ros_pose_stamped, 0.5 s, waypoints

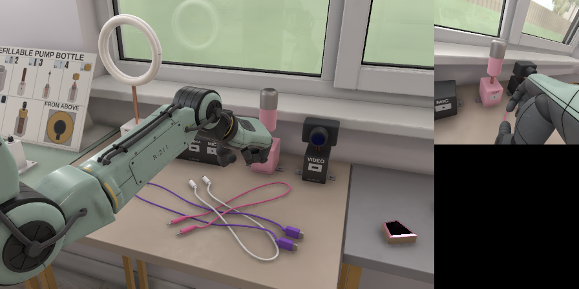R 510 423 95, 1 40 -92, 96 24 12, 11, tips 22 34 128, 24 76 130, 8 52 89, -13 48 79. Base. Camera 313 -322 514, 17 88 -44, 98 -19 -1
pose: {position: {x: 0.5100, y: 0.4226, z: 0.0948}, orientation: {x: -0.593, y: -0.779, z: -0.167, w: 0.118}}
gripper: {position: 0.0111}
thumb: {thumb_x: 0.0221, thumb_y: 0.0341, thumb_z: 0.1284}
index: {index_x: 0.0235, index_y: 0.0762, index_z: 0.1304}
middle: {middle_x: 0.0078, middle_y: 0.0523, middle_z: 0.0892}
ring: {ring_x: -0.0133, ring_y: 0.0481, ring_z: 0.0794}
base: {forward: 0.0000, left: 0.0000, turn_left: 0.000}

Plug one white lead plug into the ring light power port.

pose: {position: {x: 0.4077, y: 0.4605, z: 0.0309}, orientation: {x: -0.572, y: -0.784, z: -0.195, w: 0.145}}
gripper: {position: 0.0097}
thumb: {thumb_x: 0.0221, thumb_y: 0.0361, thumb_z: 0.1284}
index: {index_x: 0.0238, index_y: 0.0773, index_z: 0.1301}
middle: {middle_x: 0.0078, middle_y: 0.0524, middle_z: 0.0893}
ring: {ring_x: -0.0133, ring_y: 0.0490, ring_z: 0.0797}
base: {forward: 0.0002, left: 0.0000, turn_left: 0.000}
